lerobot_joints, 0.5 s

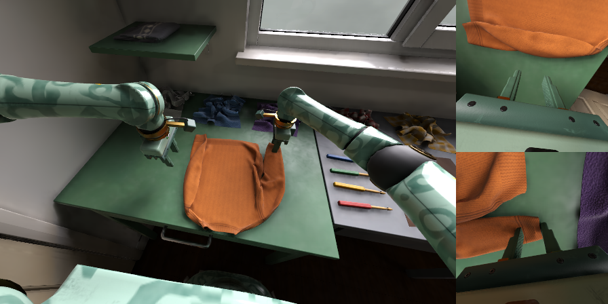R joints 80 14 -73 57 99 -105 -16, 621 -119 774, 1 1 -100, 100 -1 1, 34. L joints 110 54 -108 123 108 -90 7, 452 223 866, 10 -1 -99, -99 0 -10, 41. Torso joints 241. Base. Head 8 52. Camera 182 11 1267, 61 8 -79, 14 -99 0
{"right_j1.pos": 79.8, "right_j2.pos": 13.8, "right_j3.pos": -73.2, "right_j4.pos": 57.4, "right_j5.pos": 98.9, "right_j6.pos": -104.8, "right_j7.pos": -15.5, "right_grip.pos": 31, "left_j1.pos": 109.7, "left_j2.pos": 53.6, "left_j3.pos": -107.9, "left_j4.pos": 123.1, "left_j5.pos": 108.1, "left_j6.pos": -89.6, "left_j7.pos": 6.8, "left_grip.pos": 38, "t1.pos": 240.6, "forward.pos": 0.0, "left.pos": 0.0, "turn_left.pos": 0.0, "pan.pos": 7.9, "tilt.pos": 52.1}

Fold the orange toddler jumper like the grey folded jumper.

{"right_j1.pos": 79.4, "right_j2.pos": 14.1, "right_j3.pos": -73.3, "right_j4.pos": 58.1, "right_j5.pos": 98.8, "right_j6.pos": -104.7, "right_j7.pos": -15.2, "right_grip.pos": 24, "left_j1.pos": 109.7, "left_j2.pos": 53.6, "left_j3.pos": -107.9, "left_j4.pos": 123.0, "left_j5.pos": 108.1, "left_j6.pos": -89.6, "left_j7.pos": 6.8, "left_grip.pos": 38, "t1.pos": 240.4, "forward.pos": 0.2, "left.pos": 0.0, "turn_left.pos": 0.0, "pan.pos": 7.9, "tilt.pos": 51.9}
